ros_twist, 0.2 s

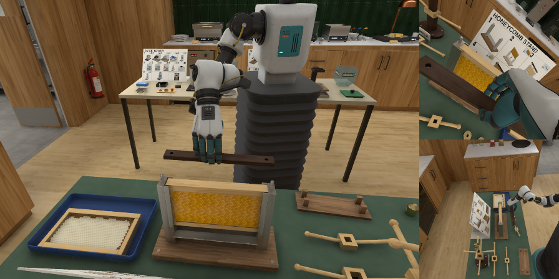R 477 -333 235, 1 7 -100, 99 -14 0, 27, tips 16 24 124, 21 66 126, 4 66 125, -13 65 121, -27 63 110. Base. Camera 1013 -395 599, -86 7 -50, 9 100 -2

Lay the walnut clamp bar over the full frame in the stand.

twist: {linear: {x: 0.177, y: -0.026, z: 0.146}, angular: {x: 0.00, y: 0.00, z: 0.00}}
gripper: {position: 0.012}
thumb: {thumb_x: 0.000, thumb_y: 0.000, thumb_z: 0.000}
index: {index_x: 0.000, index_y: 0.000, index_z: 0.000}
middle: {middle_x: 0.000, middle_y: 0.000, middle_z: 0.000}
ring: {ring_x: 0.000, ring_y: 0.000, ring_z: 0.000}
little: {little_x: 0.000, little_y: 0.000, little_z: 0.000}
cmd_vel: {linear: {x: 0.000, y: 0.000}, angular: {z: 0.00}}
